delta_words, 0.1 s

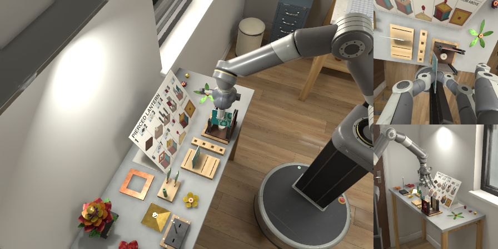R 127 1037 742, 3 100 9, 26 -10 96, 0, tips 0 -11 175, 30 103 173, 0 7 177, -30 106 172. Base. Camera 2154, -3 84 55, 100 3 0

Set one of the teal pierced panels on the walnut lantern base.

R left 2 up 3 away 17 cw 7t500527484i500506496m500457470r500502499 B500500500
